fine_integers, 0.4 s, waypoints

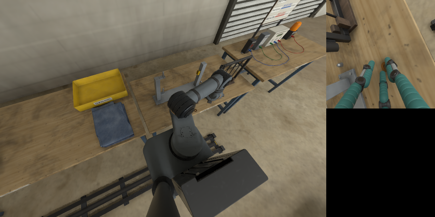R 406 -544 22, 39 -39 -84, -91 -32 -27, 32. Base. Camera 0 142 929, 45 -20 -87, -41 -91 0
40639,-54376,2247,23374,-17872,8699,3239,0,0,0

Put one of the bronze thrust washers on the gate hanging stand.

40571,-54413,7201,23394,-17876,8685,2859,0,-18,0
